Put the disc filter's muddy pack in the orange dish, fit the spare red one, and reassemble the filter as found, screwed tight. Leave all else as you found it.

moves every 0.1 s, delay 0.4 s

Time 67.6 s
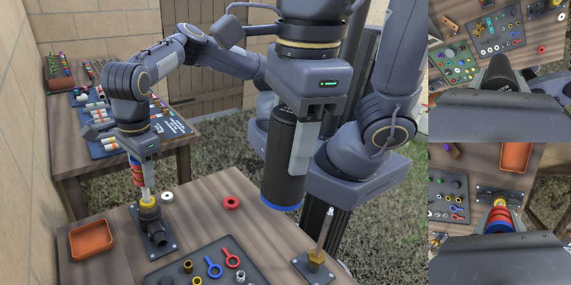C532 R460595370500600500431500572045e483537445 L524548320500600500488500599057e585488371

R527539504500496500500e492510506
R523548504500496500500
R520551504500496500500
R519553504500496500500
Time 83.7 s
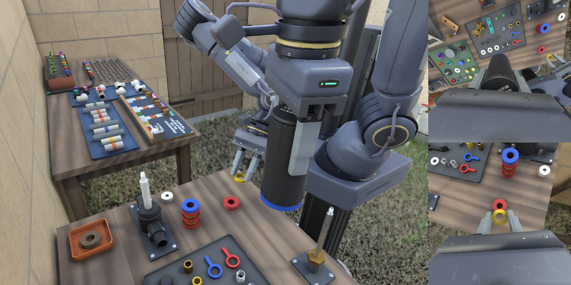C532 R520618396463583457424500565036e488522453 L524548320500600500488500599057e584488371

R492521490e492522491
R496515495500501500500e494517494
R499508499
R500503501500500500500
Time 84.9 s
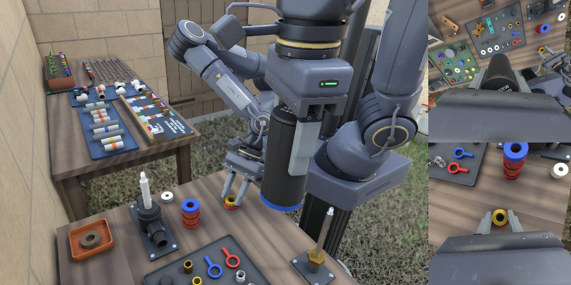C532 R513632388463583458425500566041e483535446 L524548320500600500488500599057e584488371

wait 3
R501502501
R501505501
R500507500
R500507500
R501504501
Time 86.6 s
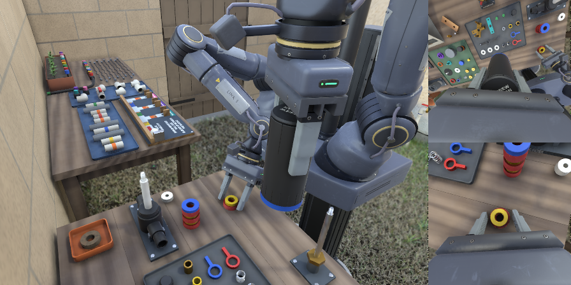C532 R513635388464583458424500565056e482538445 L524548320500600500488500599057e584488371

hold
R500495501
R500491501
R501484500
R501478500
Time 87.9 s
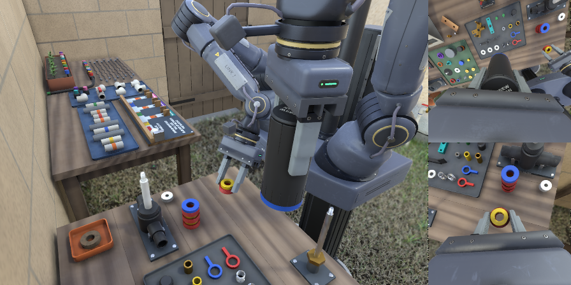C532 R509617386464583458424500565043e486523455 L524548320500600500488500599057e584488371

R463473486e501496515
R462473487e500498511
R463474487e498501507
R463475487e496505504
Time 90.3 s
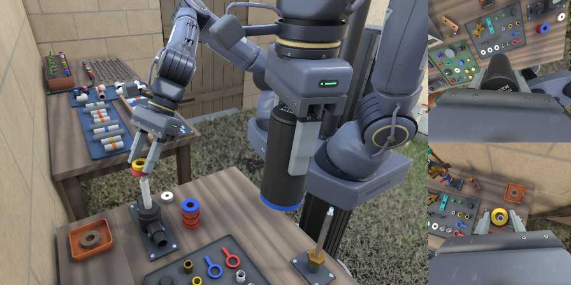C532 R459588368463583458424500565043e485521469 L524548320500600500488500599057e584488371

R501529501
R501532501e492516493
R501534501e491519492
R501531501
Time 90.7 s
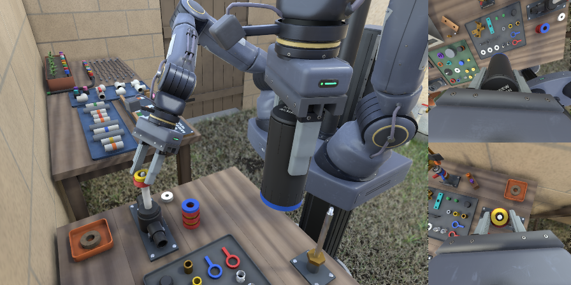C532 R459597368463583458424500565043e483523468 L524548320500600500488500599057e584488371

R501523501
R501515501
R501508501
hold
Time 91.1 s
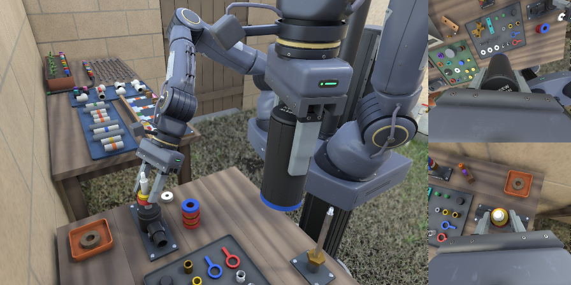C532 R459611368464583458424500565043e480529465 L524548320500600500488500599057e584488371

R501504501500500500517
hold
hold
hold
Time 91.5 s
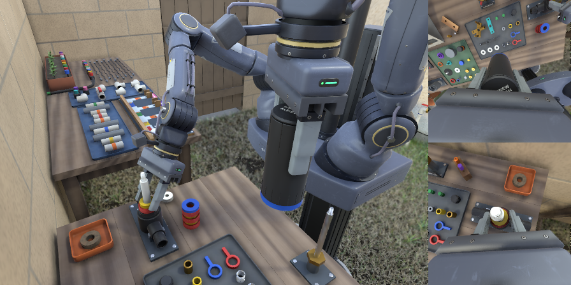C532 R459616368463583457424500565043e479532463 L524548320500600500488500599057e584488371

R501498501
hold
hold
hold
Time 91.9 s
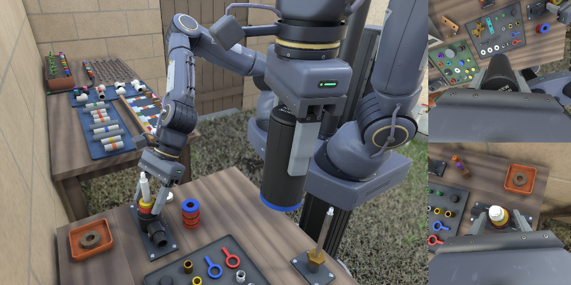C532 R459618368463583457424500565060e479533463 L524548320500600500488500599057e584488371

R503495503
R505489506
R509481510
R512475513501500499503
R516478512503500497500e506487511
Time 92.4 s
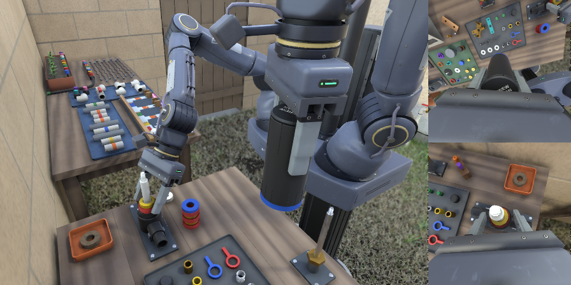C532 R459617369463583458424500565060e479533463 L524548320500600500488500599057e584488371

R518486510506499495500e503493505
R519497505509498493500e501500493
R520504500512498491503e499506485
R522509499514498490500e497512479
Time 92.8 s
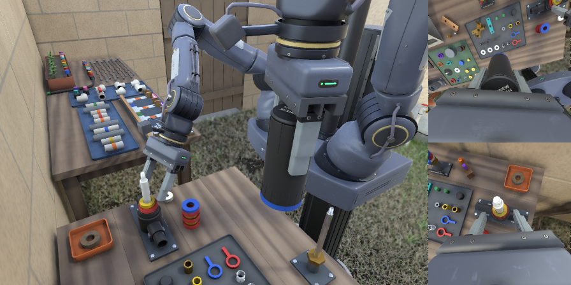C532 R463609373464584458424500565060e481527467 L524548320500600500488500599057e584488371

R522510498514497490500
R523510498514497489500
R522510499513498489500
R521509499512498490500
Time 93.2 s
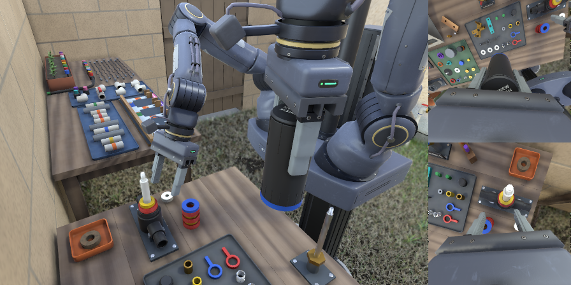C532 R472609374475592470423500564063e482526466 L524548320500600500488500599057e584488371

R519508499511498491500
R513505500508498494500
R508503501505499497500
R504501501
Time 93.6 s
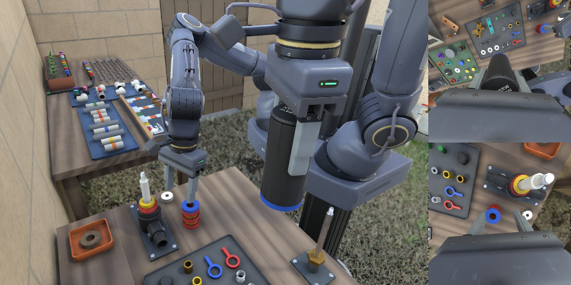C532 R481613373491599489420500561063e481531456 L524548320500600500488500599057e584488371

R502500501501500499500
hold
hold
hold
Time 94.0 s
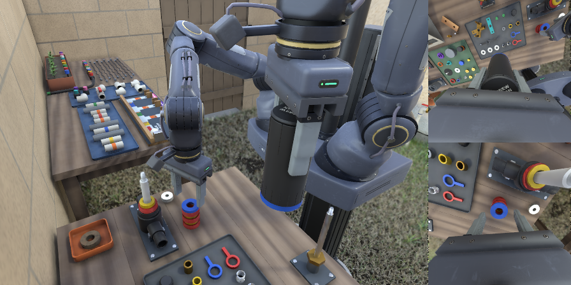C532 R486616373500600500419500559063e482535449 L524548320500600500488500599057e584488371

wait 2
R500502500
R500506500
R501514501
R501522501499500501500
R501529501
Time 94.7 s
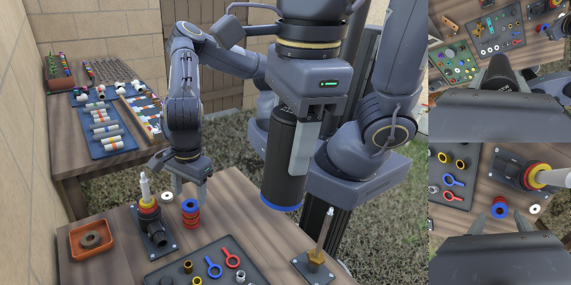C532 R486616373500600500419500559063e482536448 L524548320500600500488500599057e584488371

R500533501
R500530501e495520495
R500524501
R501515501500500500500
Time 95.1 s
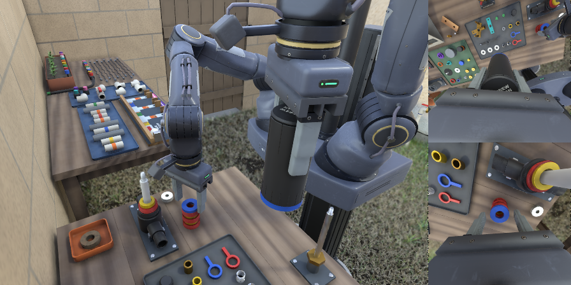C532 R486622372500600500419500559063e481538447 L524548320500600500488500599057e584488371

R501507501
hold
R500500501
R500500501500500500474
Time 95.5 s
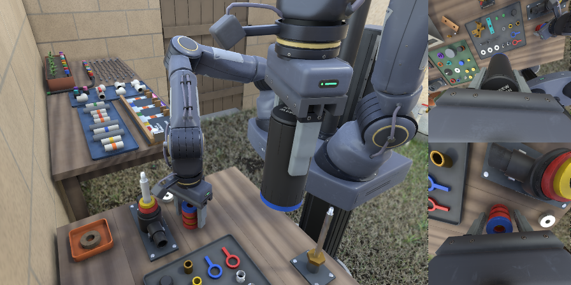C532 R486634372500600500419500559063e479546445 L524548320500600500488500599057e584488371

hold
hold
R501499501
hold
hold
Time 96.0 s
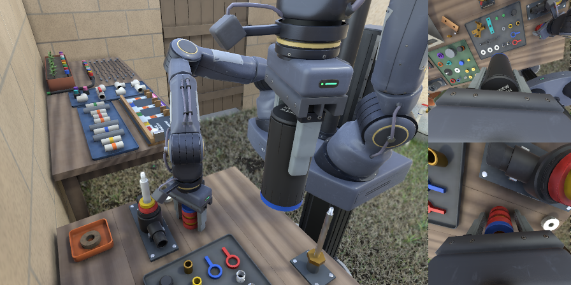C532 R486637372500600500419500559063e479547444 L524548320500600500488500599057e585488371

hold
R501499501500500500492
hold
hold
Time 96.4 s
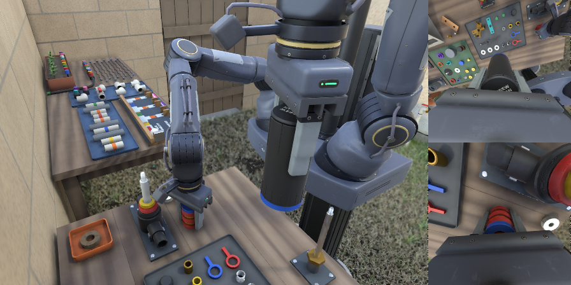C532 R486637373500600500419500559045e479547444 L524548320500600500488500599057e584488371

R499492501500501500500
R497483500500502500500
R494470499500503500500
R490458499500504500500
R487452499500505500500
R485450499500506500500e505482507
R484449499500506500500e505484506
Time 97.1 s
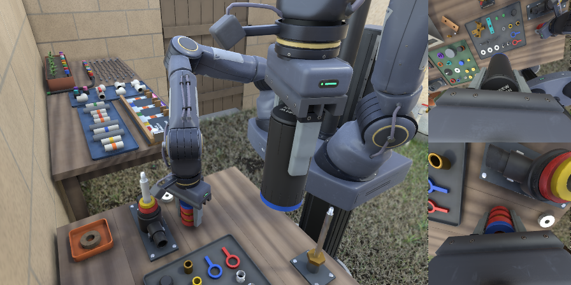C532 R485632372500600500420500560045e480545445 L524548320500600500488500599057e585488371

R483449499500506500500e506485503
R482451499500506500500
R480456498500506500500
R475467497500505501500
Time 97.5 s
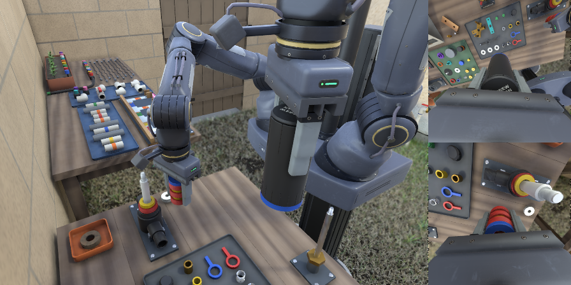C532 R479611372500600500425500566045e482536448 L524548320500600500488500599057e585488371

R471478497500505501500
R474489498500504500500
R481496499
R491499500500501501500
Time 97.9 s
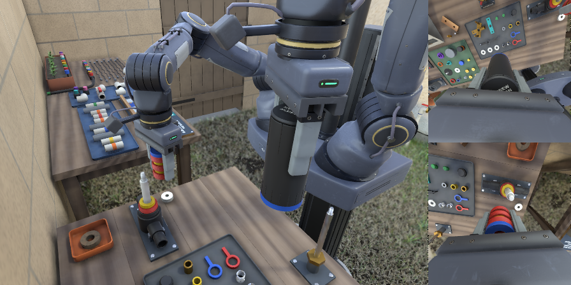C532 R470592371500600500431500573045e485530448 L524548320500600500488500599057e585488371

hold
hold
hold
hold
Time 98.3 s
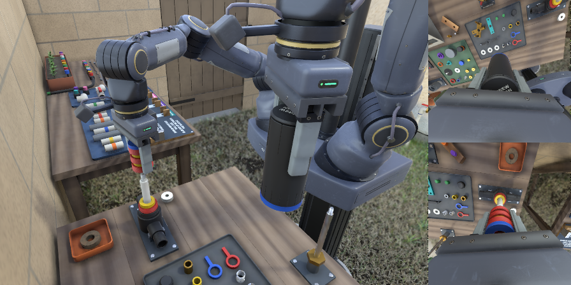C532 R460588370500600500435500576045e486532444 L524548320500600500488500599057e585488371

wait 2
R501502501
R501505500500500499500
R501511500
R501516501
R501520502
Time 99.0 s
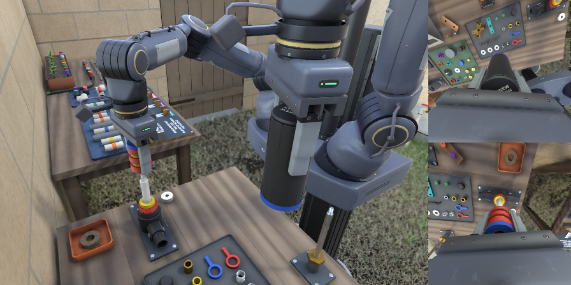C532 R460588369499600500435500576045e486532444 L524548320500600500488500599057e585488371

R500522501
R500528501
R501532501e492518501
R501531501e493517500
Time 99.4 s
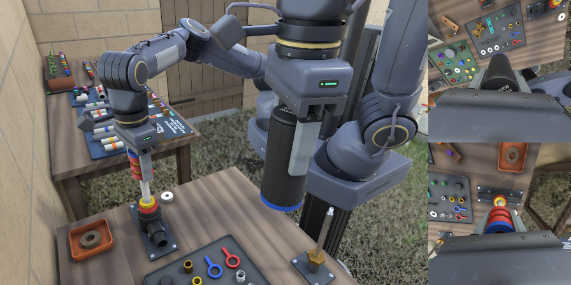C532 R460593369500600500435500576045e485533444 L524548320500600500488500599057e585488371

R500526501e495514499
R501516501
R501509501
R501503501
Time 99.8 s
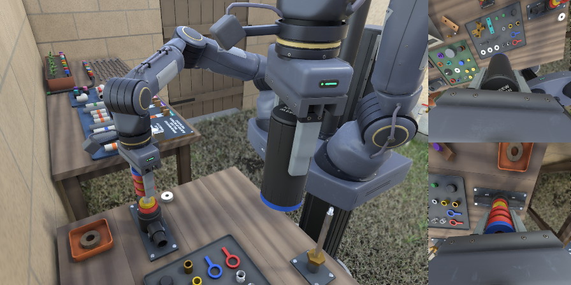C532 R460606369500600500435500576045e482539444 L524548320500600500488500599057e585488371

R501501501500500500513
hold
hold
hold
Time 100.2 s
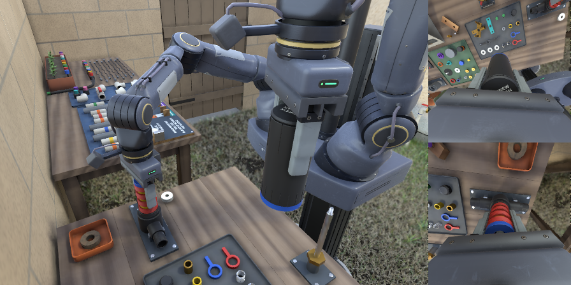C532 R460613369500600500435500576045e481542444 L524548320500600500488500599057e585488371

hold
R500499501
hold
hold
hold
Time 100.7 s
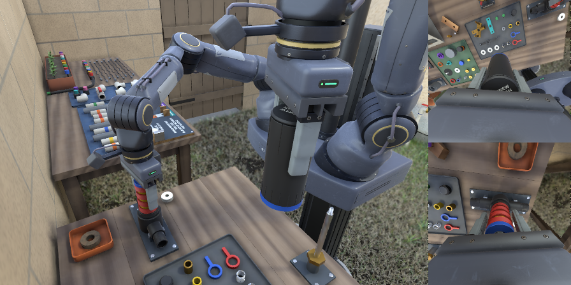C532 R460613369500600500435500576058e481543444 L524548320500600500488500599057e585488371

R501492501
R501483501499501500500
R501470501499503500500
R501460502500503500500
R501454502500504500500
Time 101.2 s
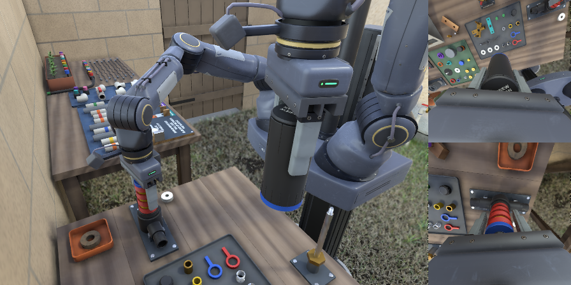C532 R460613369500600500435500576058e481543444 L524548320500600500488500599057e585488371

R502455505500504500492
R504467514500504500500
R506482524500504500500
R508502533501504500500
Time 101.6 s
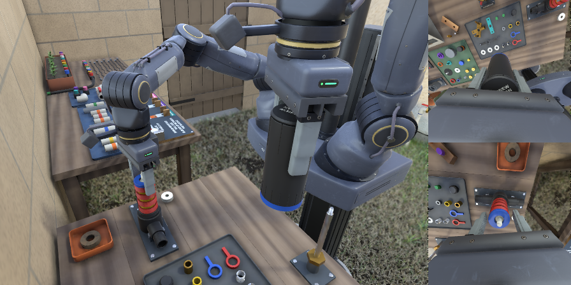C532 R460599369500600499438501578058e483537445 L524548320500600500488500599057e585488371

R509519536501504500500e491495535
R508533532500505500500e489503531
R507541525500505500500
R506546520500504500500
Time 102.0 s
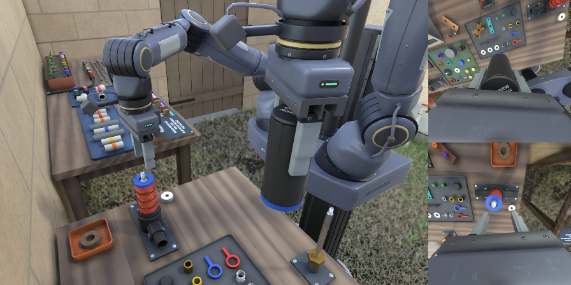C532 R462588376500600499443500582050e485529450 L524548320500600500488500599057e585488371

R505547516500504499500
R504545515500504499500
R503540513500504500500
R503529509
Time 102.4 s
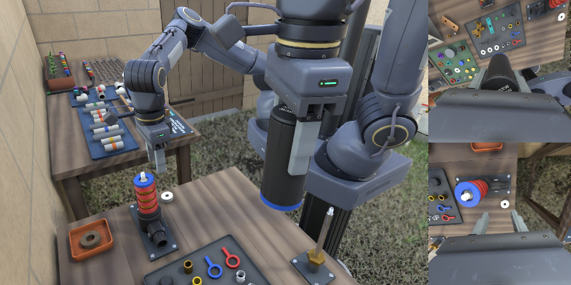C532 R465603389500600500449500586050e481528463 L524548320500600500488500599057e584488371

R503519506500501500500
R502507503
hold
R500499501
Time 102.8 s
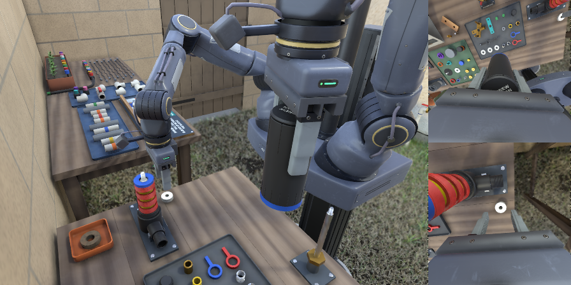C532 R466622394500600500454500589050e478534466 L524548320500600500488500599057e584488371

hold
hold
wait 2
R501506500
R501515500e496512497
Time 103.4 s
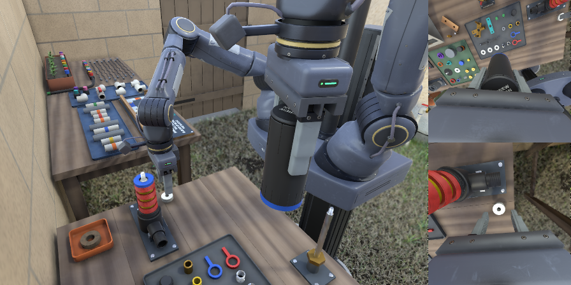C532 R466625395500600500454500589050e477535467 L524548320500600500488500599057e585488371

R501523500e495515496
R501526500500501501500e495516494
R501519500
R501511501500500500500
hold
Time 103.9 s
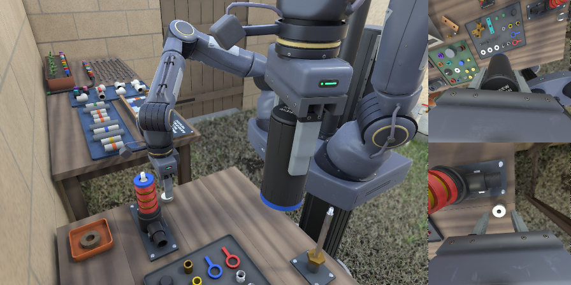C532 R467630395501600500454500589050e476537466 L524548320500600500488500599057e584488371

hold
R501499500500500500460
R501499500500500500460
R501499500500500500460
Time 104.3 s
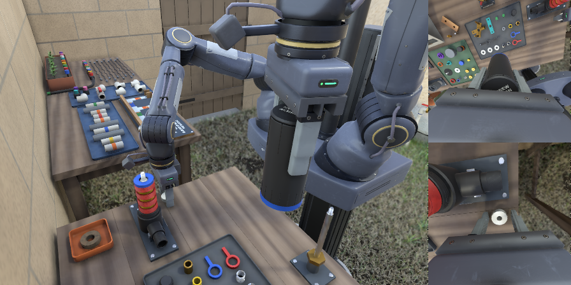C532 R467637395500600500455500589050e475542464 L524548320500600500488500599057e584488371

R500499501499500500460
R500499501499500500490
R501499501500500500490
R501499500500500500490
